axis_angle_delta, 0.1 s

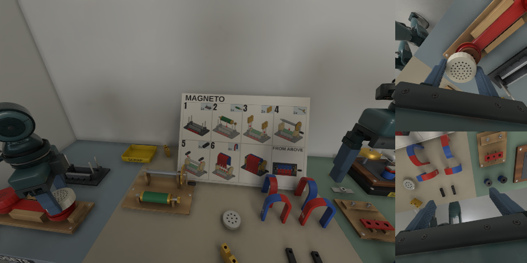R 366 -276 1031, 0 0 -100, 0 -100 0, 110. L 343 382 906, 1 0 -100, 85 53 1, 58. Base. Camera 119 11 1240, 87 10 -49, 12 -99 0

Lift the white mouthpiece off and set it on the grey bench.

right position: 0.0 0.0 0.0
left position: -1.0 -4.1 -0.2; rotation: 0.00 0.00 -1.00 21.5; gripper: 4.8
base: 0.0 0.0 0.0
